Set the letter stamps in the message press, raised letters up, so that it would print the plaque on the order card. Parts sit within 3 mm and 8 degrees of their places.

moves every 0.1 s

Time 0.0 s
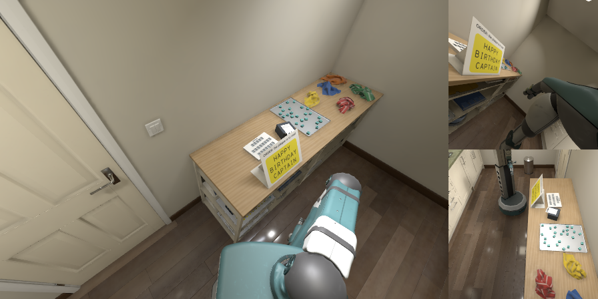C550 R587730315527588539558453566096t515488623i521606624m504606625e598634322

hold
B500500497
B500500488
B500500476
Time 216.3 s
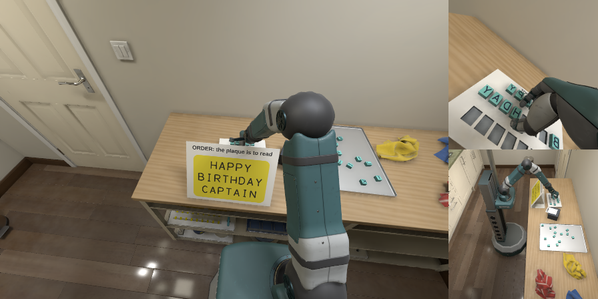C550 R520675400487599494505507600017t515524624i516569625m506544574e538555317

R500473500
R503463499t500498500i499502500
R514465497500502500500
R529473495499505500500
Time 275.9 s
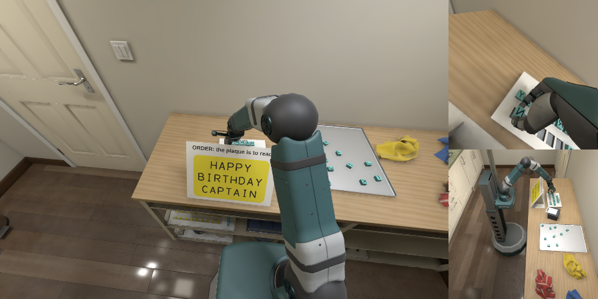C550 R502672390484594469507533594010t515529624i516563625m507545563e530555315

R500502499504500501500
R500504498506500502500
R500507498505500501500
R500509499
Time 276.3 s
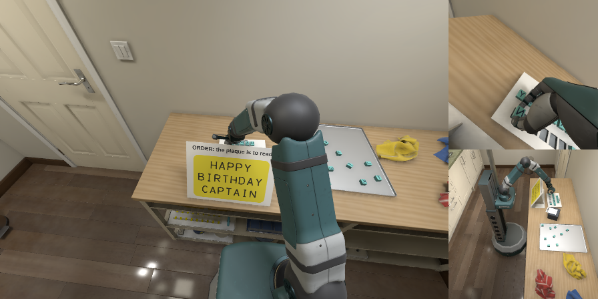C550 R502674390482595475506527596010t515529624i516563625m507545563e530554315

R501508500
R500505500
R499502501500500500500
R498501502
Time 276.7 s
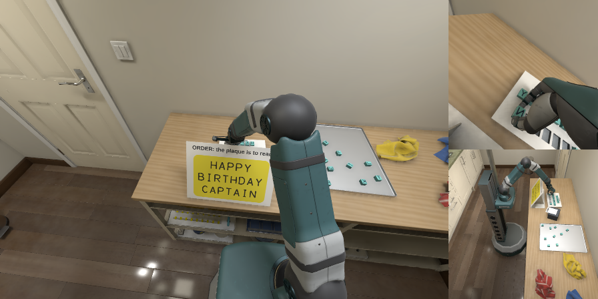C550 R502676390482595475506527596010t515529624i516563625m507545563e529556316

R498501502
R499501501501500500500
hold
R500501499502500501500
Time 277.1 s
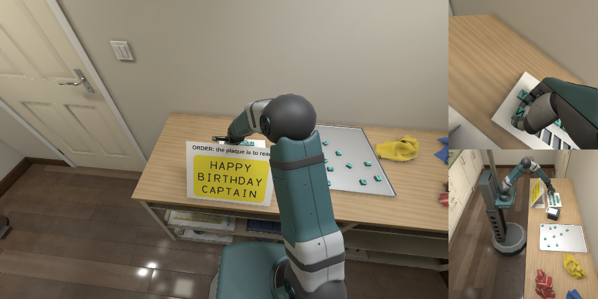C550 R501676390482595476506526596010t515528624i516563625m507545563e529556316

hold
R500501499502500501500
R499501499
Rt501508498i501494498
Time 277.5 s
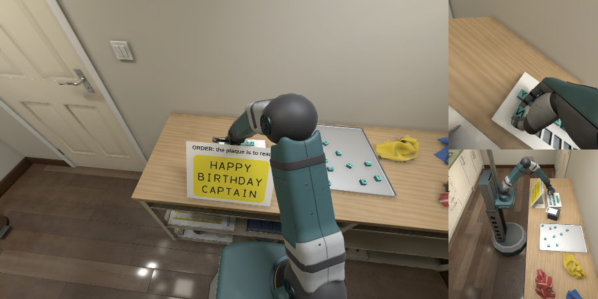C550 R501676390481596478506523597010t515528624i515563625m507545563e529555315

Rt500503500i500498500
Rt500499500i500501500
Rt500497500i500503500
hold
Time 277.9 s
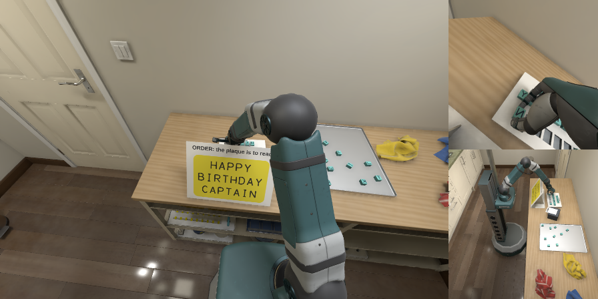C550 R501676390481596478506523597014t515525624i516564624m507545563e529555315

hold
Rt500499500
Ri500503501
R500500500
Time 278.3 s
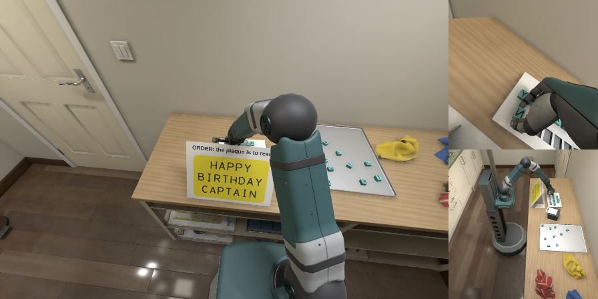C550 R501676390481596478506523597015t515524624i516564624m507545563e529555315

Ri500504501
hold
hold
R500495500i499504501
R500487500
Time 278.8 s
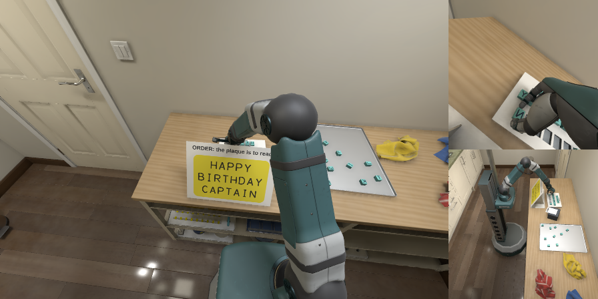C550 R501676390481596478506523597016t515524624i516567625m507545563e530555315

R500474500m500499503
R503464499m500500506
R513465498500502500500m500500506
R527474497500504499500m500501505
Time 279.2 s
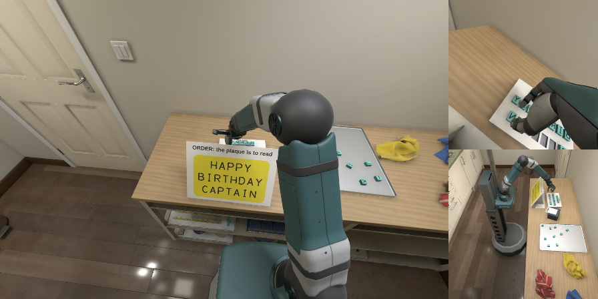C550 R503663390481596479507523597017t515524624i515569626m507544568e532548308

R547481496500506499500m500501504
R565484495500508498500m500500502
R575486493500510498500m499500502
R579488493500511497500m499500502
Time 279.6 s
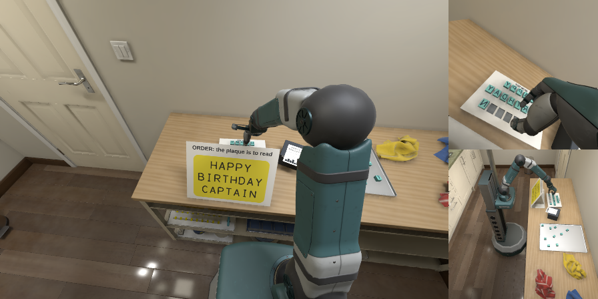C550 R527656388481596481518522596017t515524624i515569626m507545571e541543302

R581490493500512497500
R582492493500512497500m500500502
R582495493500512497500m500499501
R582497493500512497500m500499501
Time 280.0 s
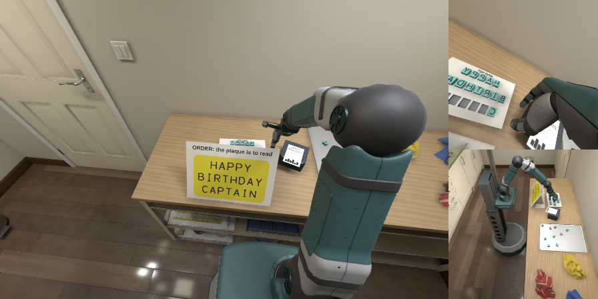C550 R558652385481597485535521591017t515524624i515569626m506544573e552540297

R583499493500512497500
R583501492500511497500
R583503492500511497500
R583505492500510497500
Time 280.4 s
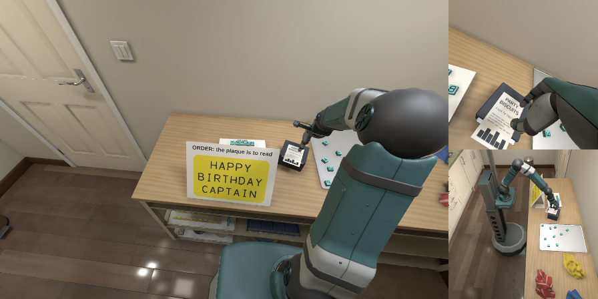C550 R590652383482598488550520584017t515524624i515569626m506544574e562542298

R583508492499510497500
R583510491499509497500
R583512491499508497500
R581514492500508497500
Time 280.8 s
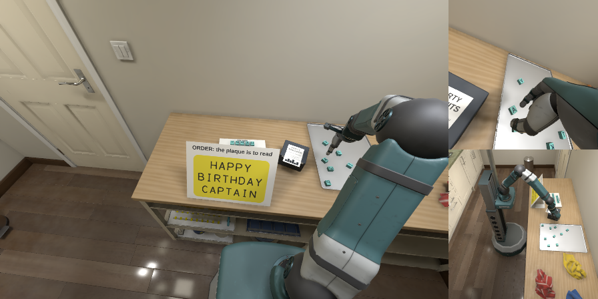C550 R623656380484598488562519576017t515524624i515569626m506544574e576549301

R577516492500507497500
R571517492499506497500
R553519494
R532522496500502498500
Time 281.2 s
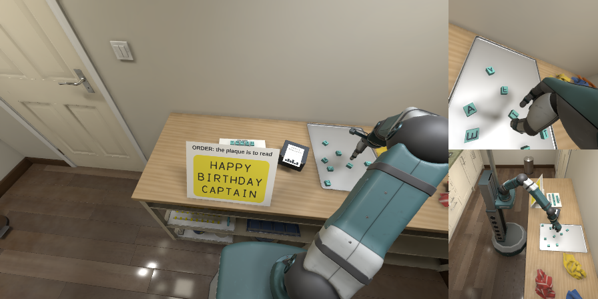C550 R650663378486598488568519571017t515524624i515569626m506544574e589560305

R515526498
R506527499
R502521499
R501512499
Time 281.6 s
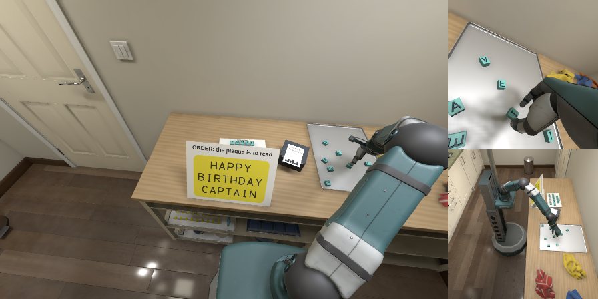C550 R654673377487598488569518570017t515524624i515569626m506544574e594566307

R500505500
R500502500
hold
hold
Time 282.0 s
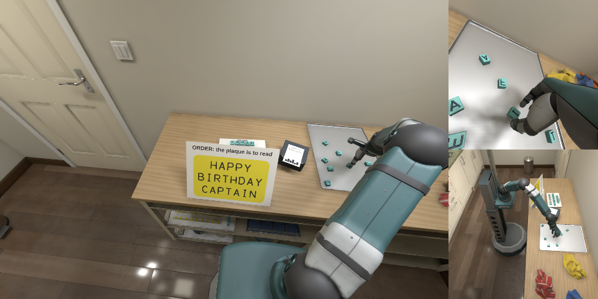C550 R654674377487598488569517570017t515524624i515569626m506544574e594567308

R500503499
R500506499
R500510499
R500511500t500505500i500494500
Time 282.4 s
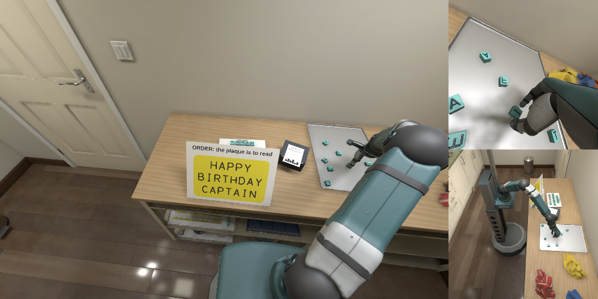C550 R654677377487598488569518570017t515524624i515569626m506544574e595568308

R500510500
R500506500i500493500
R500504500t500504500i500495500
R501502501t500504500
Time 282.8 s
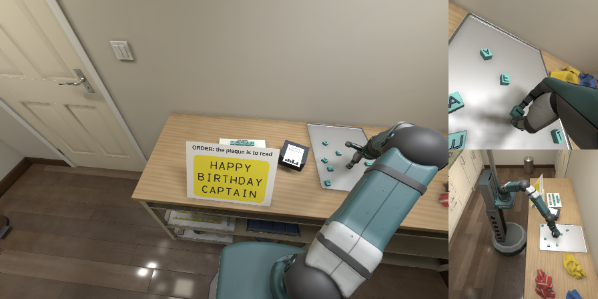C550 R654680377487598488569517570009t515529624i515562626m506543574e595569309

Rt500501500i500497499
R500499501t500504499i501493498m500500499
R500494500t501508498i502490497m500500497
R500486500t501510497i502490497
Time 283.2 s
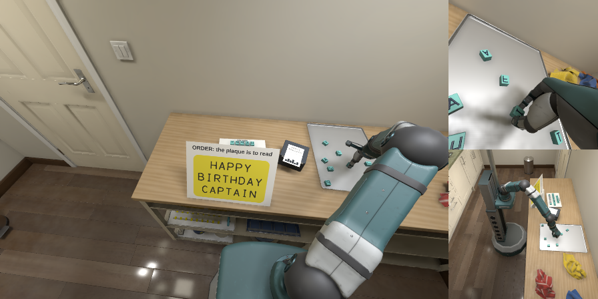C550 R654678377487598488569517570007t515529624i516560625m506544572e595569309

R500469500t501512497i502489497m500500497
R499454500t501511497m500500497
R494450498498497500500m500500497
R484458495496493500500m500500497
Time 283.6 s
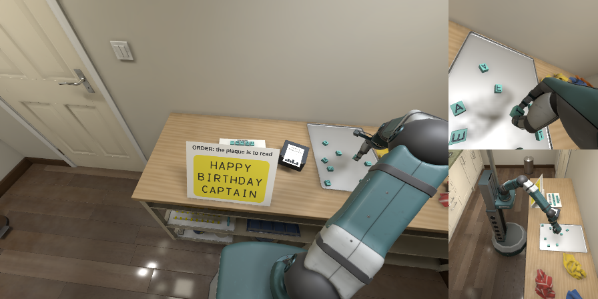C550 R653661377488598487567518572007t515530624i516560626m506544569e591561305

R464476490491483500500
R444491485486473501500m500500497
R430500481483465501500
R422503478482460501500
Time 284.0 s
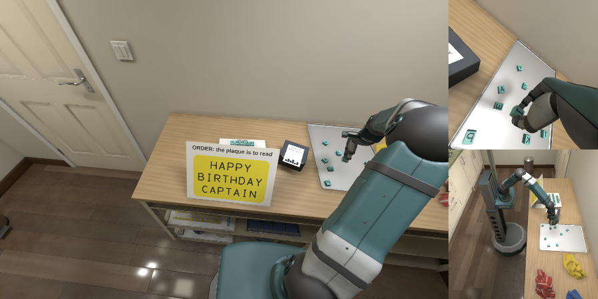C550 R630657369498594465534533588007t515530624i516560626m506544566e581551301

R419505476482457502500m500500497
R419505476483456503500
R418505476484454503500
R421506476485455504500
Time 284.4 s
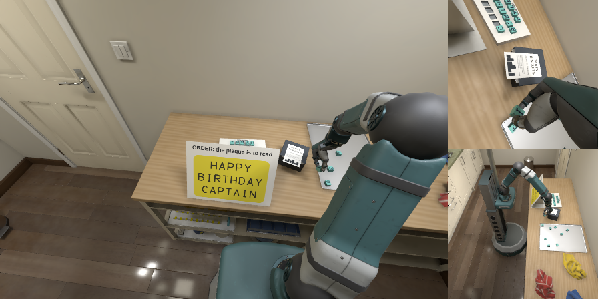C550 R598658358524584451477553581007t515530624i516560626m506544563e568544299

R432512479487461504500
R449520484490469503500
R470530490494481502500
R488537496497492501500
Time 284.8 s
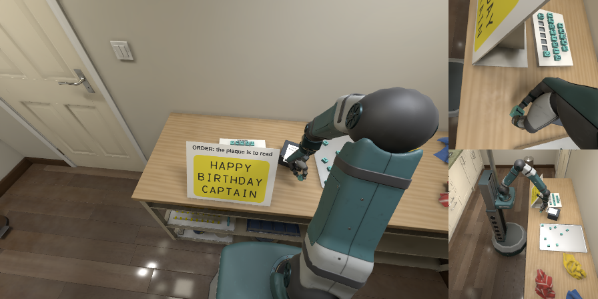C550 R581667352539580454448561560007t515530624i516560626m506544563e560544301

R497538499
R500534500
R500524499
R500513500t502508498i501492497m500501500
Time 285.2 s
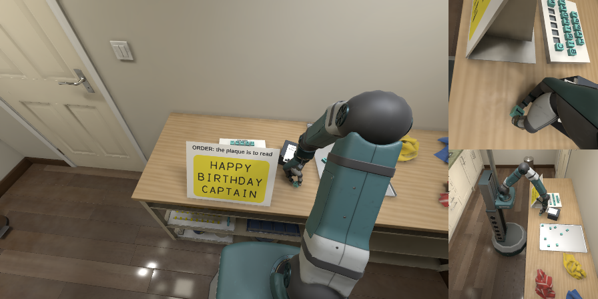C550 R580679352539579453447561559007t515530624i516560626m506544563e562550309

Rt500503499i500497499
R500501500t500499500i500501500m500499500
Rt500497500i500503500m500499500
Rt500495500i500505500
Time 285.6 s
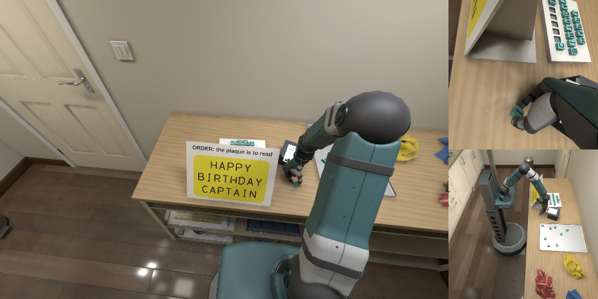C550 R580680352539579454447561560010t515528624i516562626m506544563e562551310

Rt500494500i500508500m500501504
Rt500496500i499508500m500500504
Rt500501500i499508500m500500508
Rt500502500i498508500
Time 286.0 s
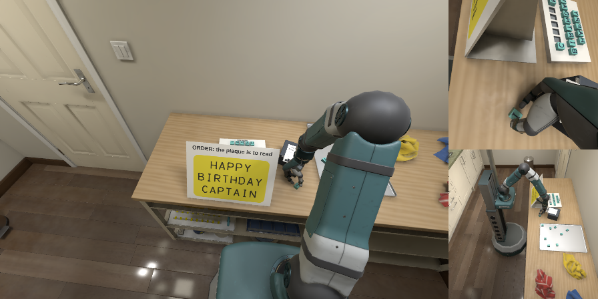C550 R580680352539579453447561560015t515524624i516565624m506543569e562550310

Ri498508501
Ri498508501m500500502
Rm500500502
Rm500500502
R500500500t500497500i499512501m500500502
R500497500i499513501
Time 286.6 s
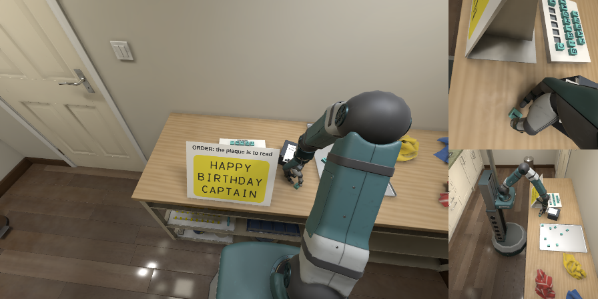C550 R580679352539579453447561560016t515524624i515568624m506543573e562550310

R500492500i499513502
R500485501i499511501
R500481500501502500500i499506501
R501485500503508499500i500495500
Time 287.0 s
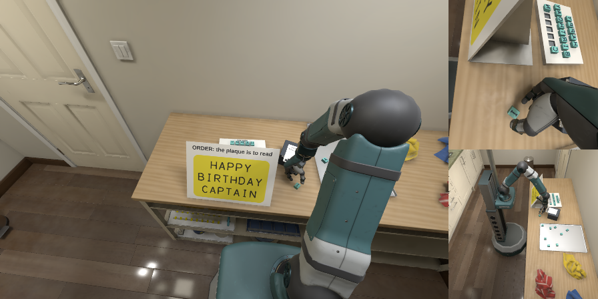C550 R580673352538580454449560561024t515523624i514580626m506543574e561547307

R502493499505517499500i501492500
R504499499509531498500i501492499
R505501499513542499500
R506500497516548500500
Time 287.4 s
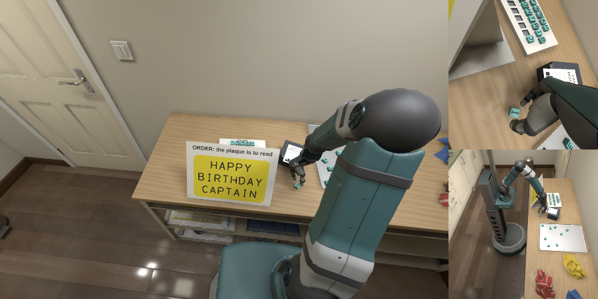C550 R581673351517586452485550585020t515522624i515572625m506543573e562544302

R508500498518551502500m500501501
R509501497519552505500
R508501495520550507500
R507500495520546508500
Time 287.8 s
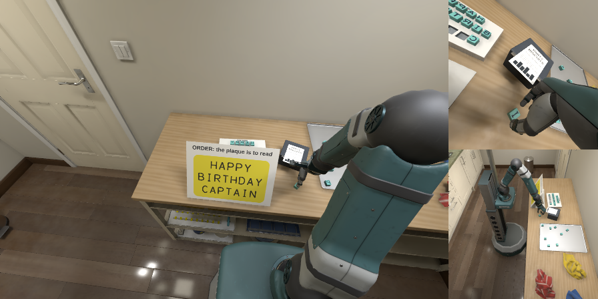C550 R582673350484596479547527584020t515522624i515571625m506544574e562540294

R505502493518539509500
R504504494513527507500
R502506497507515504500
R502512499503506502500
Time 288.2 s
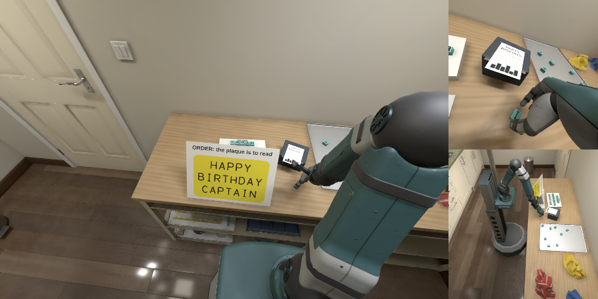C550 R583675350472596502571519567020t515522624i515571625m506544574e563540293

R501517499t500505500i500495500
R501515499i500491500
R500510500i500496500
Rt500504500i500496500
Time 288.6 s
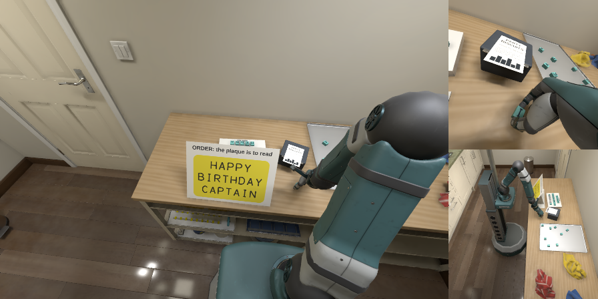C550 R583681350472596502571519567013t515527624i515566625m506544574e566543298

Rt500504500i500499500
Rt500499500i500501500
R501499499t500503499i500497499m500500499
R501495500t500507498i501492498m500500497
R500489500t500510497i501490497
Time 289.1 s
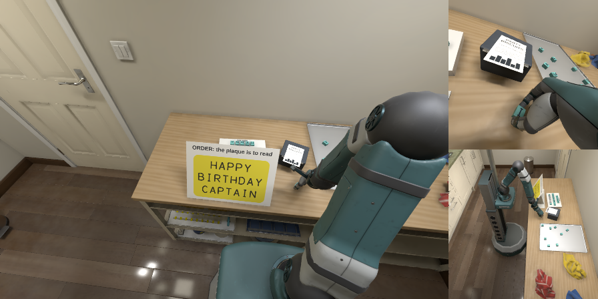C550 R583680349472596502572519567011t515528624i515565625m506544573e566543297

R499480501i501491498m500500497
R497472505500499500500t501509498i501491498m500500497
R490466518499495500500m500500497
R481462534498490500500m500500497
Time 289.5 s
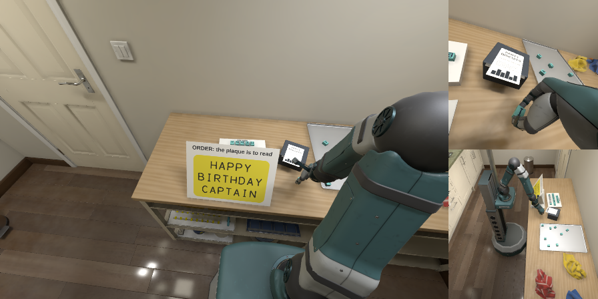C550 R581669353472596502570519569009t515529624i515564625m507544570e561538290

R470459547497486500500m500500497
R461457554497484500500
R453463553496484500500m500500497
R448472548496484500500
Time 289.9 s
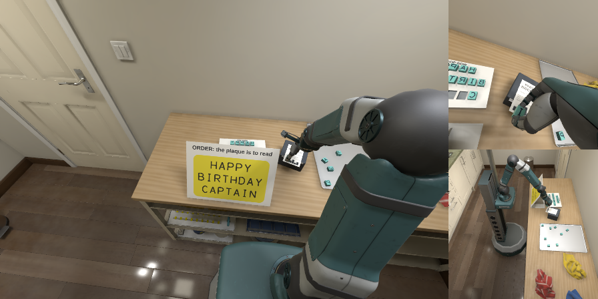C550 R567653372473596491553523581009t515529624i515564625m507544566e554536289

R444484541496484500500m500500497
R440494535497484500500
R436506529497484500500
R433516523497484500500m500501499
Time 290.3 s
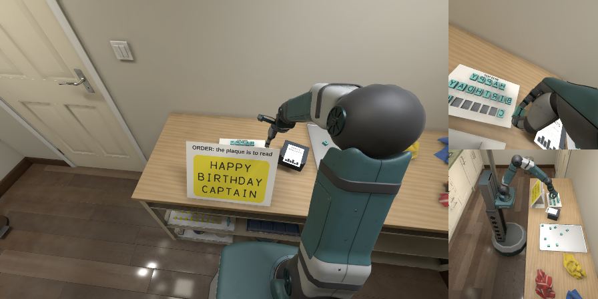C550 R545649386477595480534527590009t515529624i515564625m507544564e548540298

R429528515497484500500
R428536508497484499500
R434540502498485499500
R445538499498488499500
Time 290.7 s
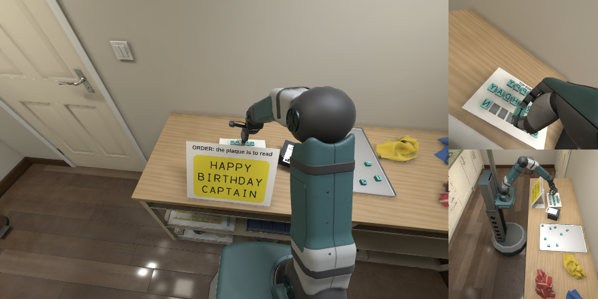C550 R518662390484594470513532594010t515529624i515564625m507545563e537549310

R465530498499493500500
R483520498500497500500
R494512499
R498507499
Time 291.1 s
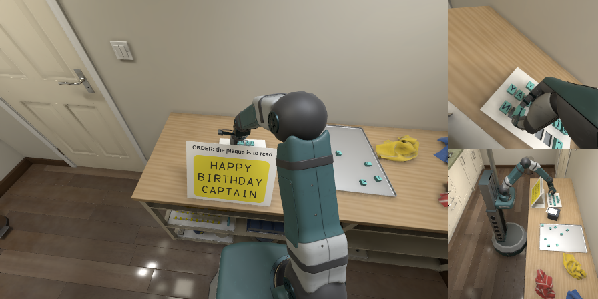C550 R509671390486594468506533594010t515529624i515564625m507545563e533554315

hold
hold
hold
R500502498506499501500
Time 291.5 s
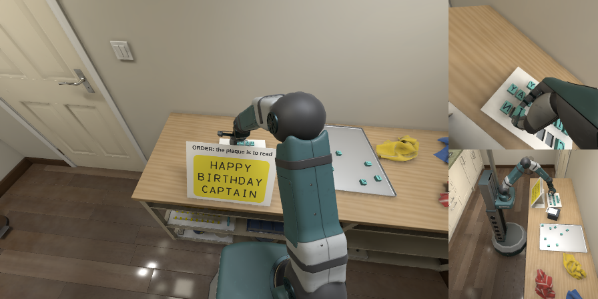C550 R509672390486594468506533594010t515529624i515564625m507545563e532554315

R500504497510499502500
R501506497508499502500
R501509499
R500509500
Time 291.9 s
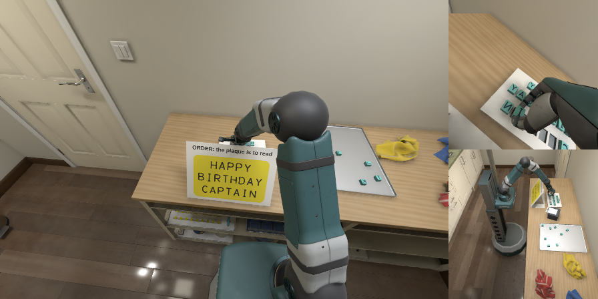C550 R509674389485596478505523597010t515529624i515564625m507545563e533553314

R500505500
R499502501500500500500
R498501502
hold
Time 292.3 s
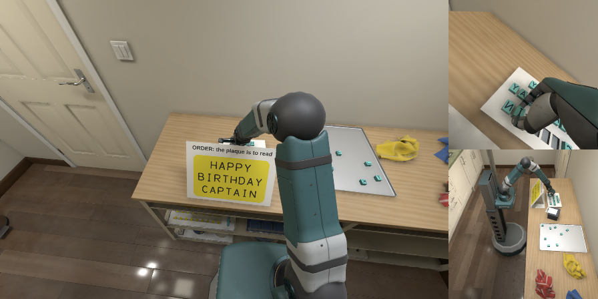C550 R508676389485596478505523597010t515529624i515564625m507545563e532554315

R499501501501500500500
R499501500
R499501500502500501500
R499501499
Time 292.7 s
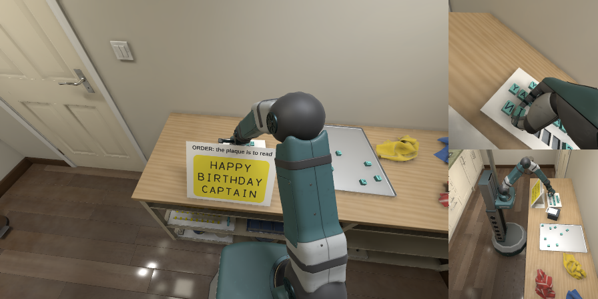C550 R508676390484597479505522597010t515529624i515564625m507545563e532554315

hold
R500502499501500500500
Rt500507498i501493498
Rt500502500i500498500
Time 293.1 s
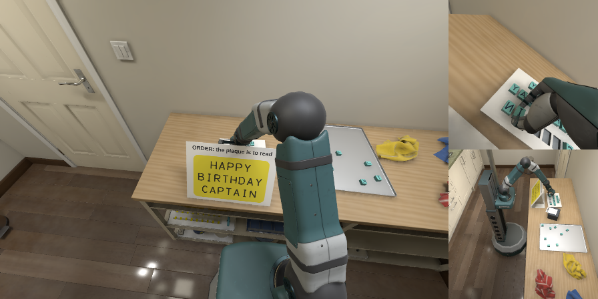C550 R508676390484597481505520598010t515529624i515564625m507545563e532554315

Rt500499500i500501500
Rt500497500i500504500
Rt500497500
hold
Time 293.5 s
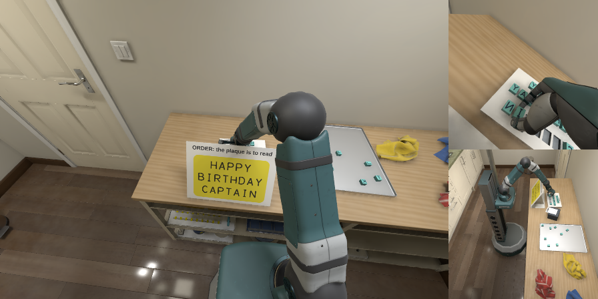C550 R508676389484597481505520598014t515526624i515564624m507545563e532554315

Ri499504501
R499501500
Ri499505501
Ri500506501
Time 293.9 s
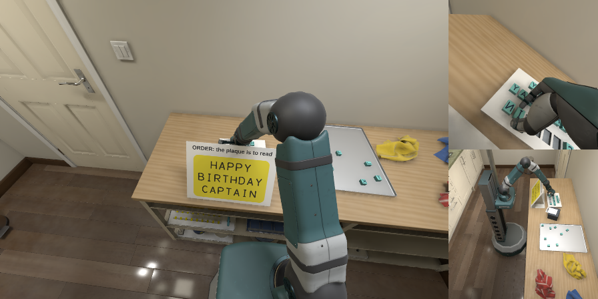C550 R508676389484597481505520598015t515525624i515565625m507545563e532554315

R500501500i500506501
Ri500507501
hold
hold
R500496500i499506501
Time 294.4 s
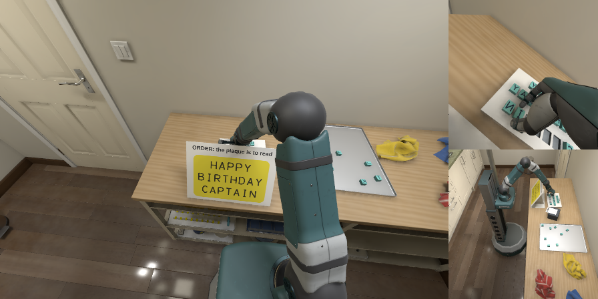C550 R508676389484597481504520598016t515525624i516568625m507545563e532554315

R500488500
R500473500i499502501m500499502
R503462500500501500500i500498500m500499505
R513462499500503500500i500497500m500500506
